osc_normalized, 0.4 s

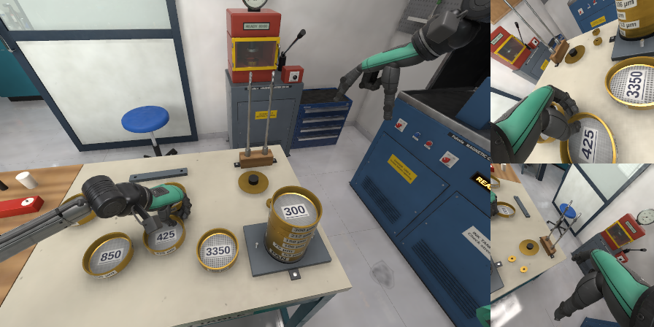R 514 -367 1108, -1 -1 -100, 87 48 -1, 96, tips 15 -12 123, 24 105 124, 6 106 125, -10 40 66, -21 39 60. L 469 99 831, 0 -2 -100, -70 71 -2, 16, tips 15 -31 124, 24 -63 125, 7 -62 125, -10 -40 66, -21 -39 59. Base. Camera 132 -16 1321, 72 -15 -68, -18 -98 2

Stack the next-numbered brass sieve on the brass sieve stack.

[0.000, 0.000, 0.000, 0.000, 0.000, 0.000, -1.00, 0.000, 0.000, 0.000, 0.000, 0.000, 0.000, 0.000, 0.000, 0.000, 0.000, 0.000, 0.000, 0.000, 0.000, 0.000, 0.000, 0.000, -0.013, 0.000, 0.000, 0.000, 0.94, 0.003, -0.032, -0.007, 0.000, 0.016, -0.001, -0.002, 0.027, -0.002, 0.001, 0.002, -0.007, 0.002, -0.004, -0.010, 0.000, 0.000, 0.000]
